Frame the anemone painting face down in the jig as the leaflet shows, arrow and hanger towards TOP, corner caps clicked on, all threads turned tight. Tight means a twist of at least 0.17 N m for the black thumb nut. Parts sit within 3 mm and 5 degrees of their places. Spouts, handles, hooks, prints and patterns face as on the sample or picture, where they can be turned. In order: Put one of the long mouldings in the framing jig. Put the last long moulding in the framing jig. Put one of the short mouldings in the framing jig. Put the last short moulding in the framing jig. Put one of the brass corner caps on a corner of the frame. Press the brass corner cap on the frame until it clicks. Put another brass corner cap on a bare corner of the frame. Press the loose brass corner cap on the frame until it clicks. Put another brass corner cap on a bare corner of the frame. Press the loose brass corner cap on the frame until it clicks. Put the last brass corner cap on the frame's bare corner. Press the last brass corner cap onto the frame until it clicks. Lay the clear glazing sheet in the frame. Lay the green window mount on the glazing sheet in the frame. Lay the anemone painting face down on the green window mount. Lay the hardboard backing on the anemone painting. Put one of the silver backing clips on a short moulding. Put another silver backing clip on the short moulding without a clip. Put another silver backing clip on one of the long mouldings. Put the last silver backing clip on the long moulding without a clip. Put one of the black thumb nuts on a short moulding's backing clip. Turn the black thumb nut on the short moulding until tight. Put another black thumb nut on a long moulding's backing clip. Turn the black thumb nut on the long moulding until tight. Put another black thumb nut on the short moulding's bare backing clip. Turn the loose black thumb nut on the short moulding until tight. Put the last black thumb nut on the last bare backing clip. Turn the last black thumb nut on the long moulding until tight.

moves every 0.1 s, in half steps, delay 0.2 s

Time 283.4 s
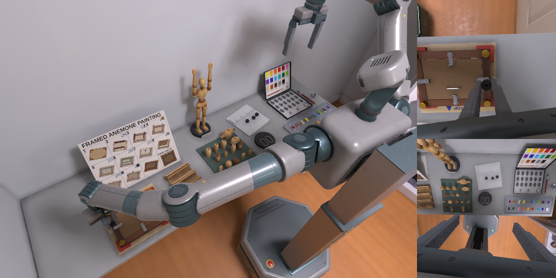C550 R594636491500600500588500547128e676587509 L408761348500600500426500432023e486666327

L493544510
L495548508
L500542502
L502532500
L504524496
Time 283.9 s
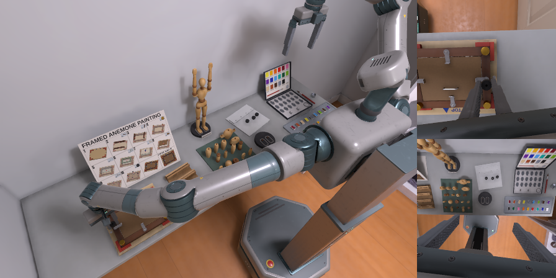C550 R594636491500600500588500547128e676587509 L407767349500600500426500432023e484668331

L504520498
hold
L502508500
hold
hold
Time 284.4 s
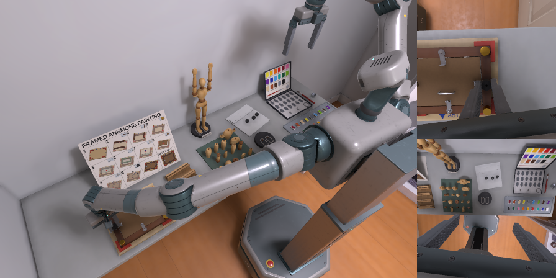C550 R595636491500600500588500547128e676587509 L407773349500600500426500432023e483670334

L502500500500546500500
L502498500500592500500
L502498500500632500500
L502498500500648500500
L502498500500652500500
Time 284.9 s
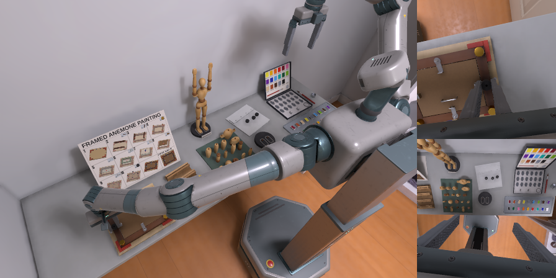C550 R595636491500600500588500547128e676587509 L407773349500600500411500454023e483670334

L502498500500654500500
L502498500498654500500
L502498500498654500500
L502498500498654500500
L502498500500654500500
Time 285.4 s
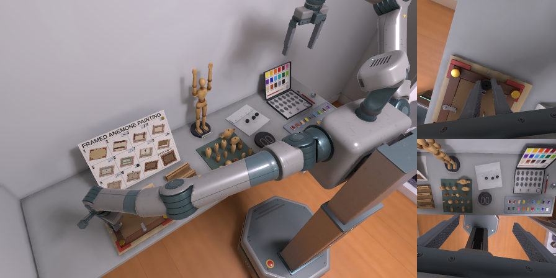C550 R594636491500600500588500547128e676587509 L407773349500600500414499551023e483670333

L502498500500654500500
L502498500498654500500
L502498500498654500500
L504498498498654500500
L502498498500654500500
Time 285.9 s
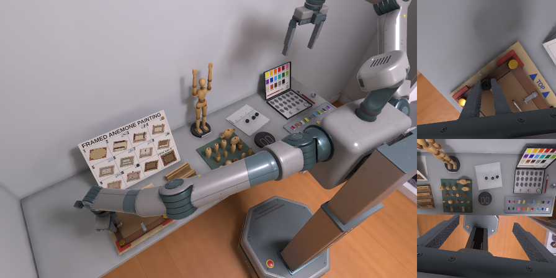C550 R594636491500600500588500547128e676587509 L407773349500600500500500600023e483670334

L502498498500654500500
L502498498500654500500
L502498498500654502500
L502498498500654502500
L502498498500654502500
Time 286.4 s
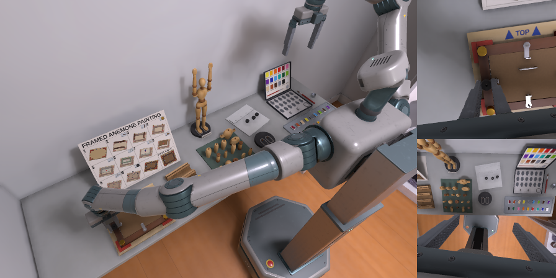C550 R594636491500600500588500547128e676587509 L407773349501600500586499551023e483670334

L502498498500654502500
L502498498500654502500
L502498498500654500500
L502498498500654500500
L502498500500654500500
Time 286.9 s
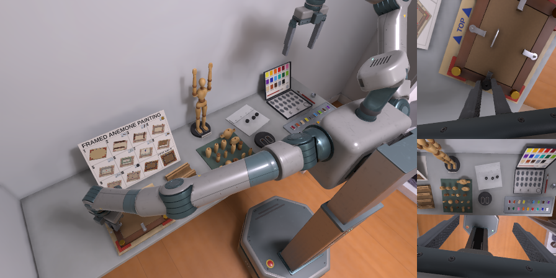C550 R594636491500600500588500547128e676587508 L407773349500600500588500452023e483670334

L502498500502646500500
L502498500502608500500
L502498500502564500500
hold
hold
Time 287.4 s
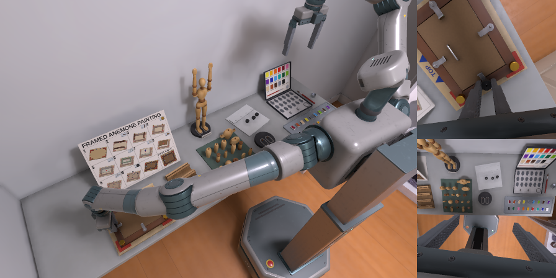C550 R594636491500600500588500547128e676587509 L407773349501600500515500401023e483670334

hold
hold
L502498500500500502511
hold
hold
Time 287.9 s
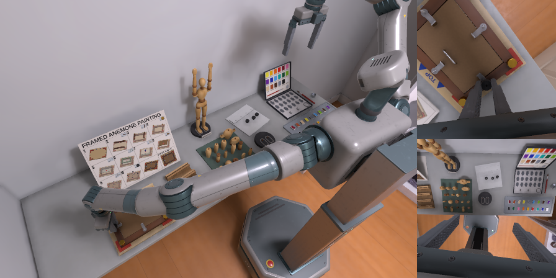C550 R594636491500600500588500547128e676587509 L407773349500600500508500400025e483670334

hold
L502496498500492500500
L502496498500454500500
L502496500500410500500
L504496500500374500500
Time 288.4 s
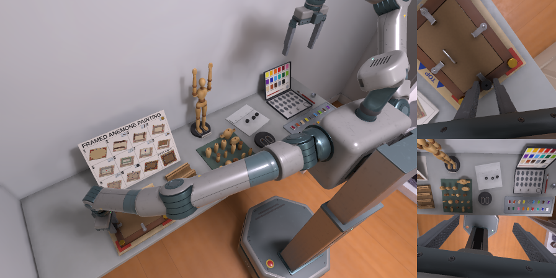C550 R594636491500600500588500547128e676587509 L407773349500600500510500400034e483670334

L504496500500356500500
L504496500500348500500
L502498498500346500500
L502498498500346500500
L502498498500346500500
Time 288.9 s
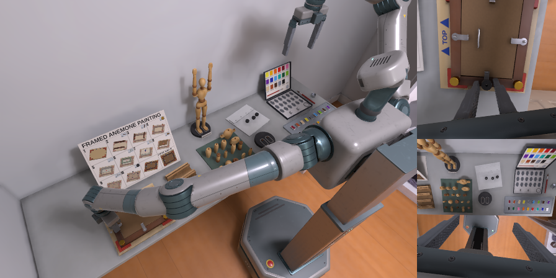C550 R594636491500600500588500547128e676587509 L407773349500600500581500441034e483670334

L502496500500346502500
L504496500500346502500
L504496500500346500500
L504496498500346500500
L502498500500346500500
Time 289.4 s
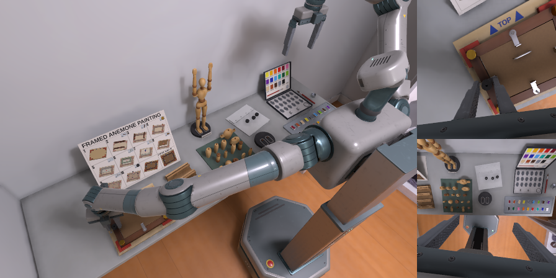C550 R594636491500600500588500547128e676587509 L407773349500600500592500540034e483670334

L502498500500346500500
L502498500500346500500
L502496498500346500500
L504496498500348500500
L504496500500348500500
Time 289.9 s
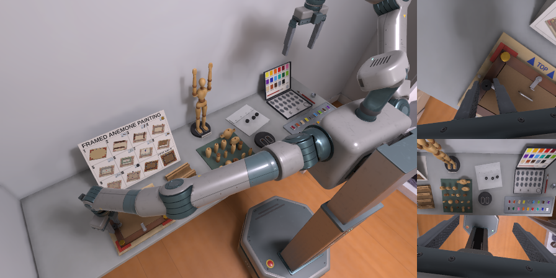C550 R594636491500600500588500547128e676587509 L407773349500600500513500599034e483670334

L504496500500346500500
L502496500500346502500
L502496498500346502500
L502496498500346502500
L502496498502346500500
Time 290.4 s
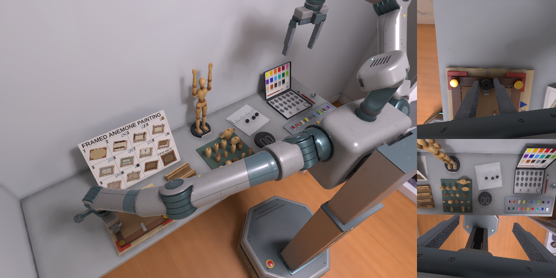C550 R594636491500600500588500547128e676587509 L407773349500600500421500562034e483670334

L502498500502346500500
L504498500500346500500
L504498500500354500500
L504496500500392500500
hold
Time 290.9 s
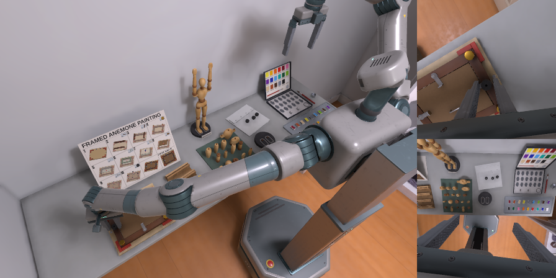C550 R594636491500600500588500547128e676587509 L407773349500600500407500464034e483670334

hold
L502496498500492500467
hold
hold
L502498500
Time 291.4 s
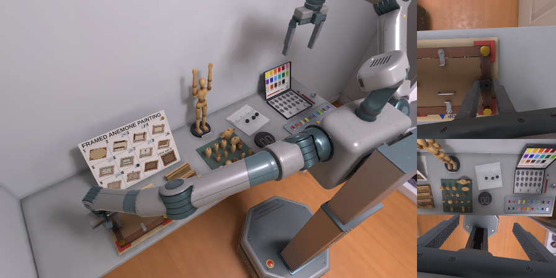C550 R594636491500600500588500547128e676587509 L407773349500600500426500433024e483670334

L502498500500508502500
L502498500500546502500
L502498500500590502500
L502498500500626500500
L502498500500644500500
L502498500500650500500
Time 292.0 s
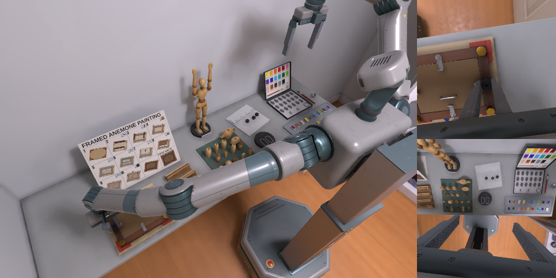C550 R595636491500600500588500547128e676587509 L407773349500600500415500447023e483670334

L502498498500654500500
L502498498500654500500
L502498498500654500500
L502498498500654500500
L502498500500654500500
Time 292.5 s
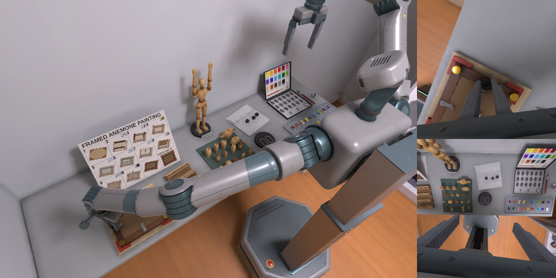C550 R594636491500600500588500547128e676587509 L407773349500600500409500542023e483670334

L502498500500654500500
L502498500500654500500
L502498500502654500500
L502498498502654500500
L504498498500654500500
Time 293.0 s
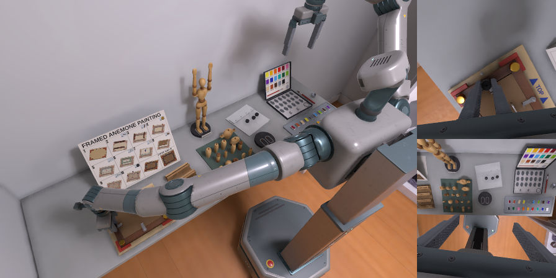C550 R594636491500600500588500547128e676587509 L407773349500600500490500599023e483670334

L504498498500654502500
L504498498500654502500
L502498498500654500500
L502498500500654500500
L502498500500654500500
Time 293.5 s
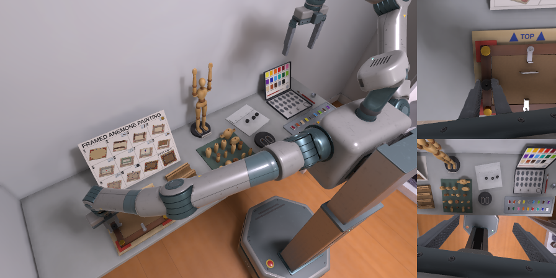C550 R594636491500600500588500547128e676587509 L407773349500600500580500559023e483670333

L502498500500654500500
L502498500500654500500
L502498498500654500500
L502498498500654500500
L502498498500654502500
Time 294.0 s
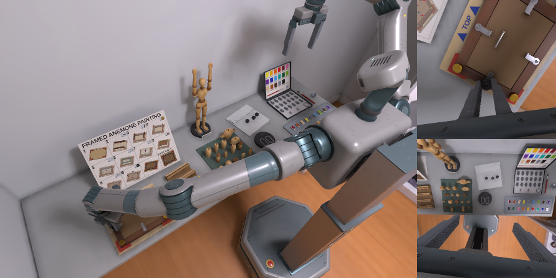C550 R594636491500600500588500547128e676587509 L407773349500600500592500461023e483670334

L502498498500646502500
L502498500500608502500
hold
L502498500500526500500
hold
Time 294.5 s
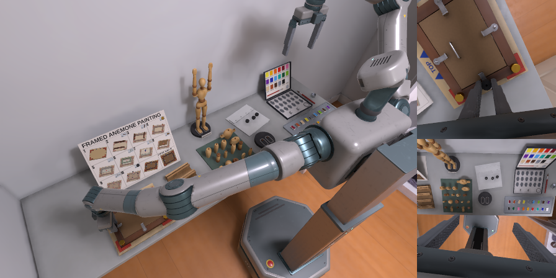C550 R595636491500600500588500547128e676587509 L407773349500600500519500402023e483670334

hold
hold
L502498498500500500510
hold
L502498498500494500500
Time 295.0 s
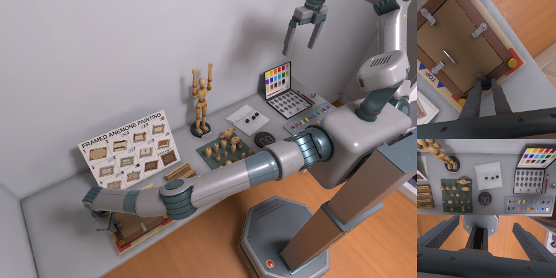C550 R594636491500600500588500547128e676587509 L407773349500600500508500400023e483670334

L504496500500454500500
L504496500500410500500
L504496500500374500500
L502496498500356500500
L502496498500350500500
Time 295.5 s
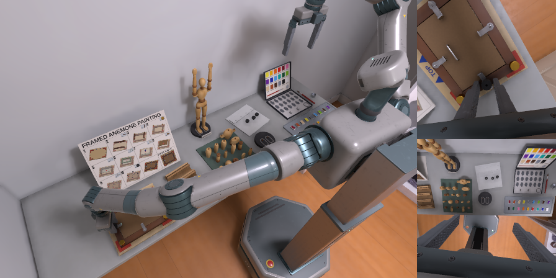C550 R594636491500600500588500547128e676587509 L407773349500600500526500403033e483671334

L502496498498346500500
L504496498498346500500
L504498500500346500500
L504498500500346500500
L502496500500346500500
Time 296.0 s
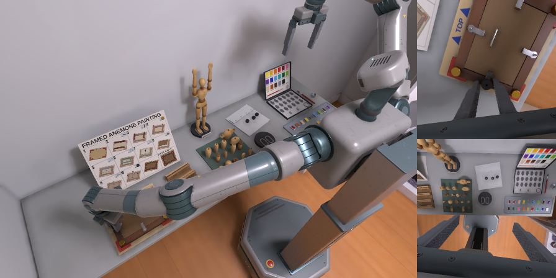C550 R594636491500600500588500547128e676587509 L407773349500600500595500469033e483671334

L502496500500346500500
L502496498500346500500
L504498498500346500500
L504496498500346500500
L504496500500346500500
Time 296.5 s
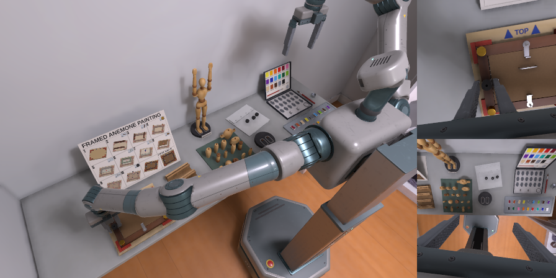C550 R594636491500600500588500547128e676587509 L407773349500600500575500566033e483670334

L502496500500346500500
L502498500500346500500
L502498500500346500500
L504498498500346500500
L504496498500348500500
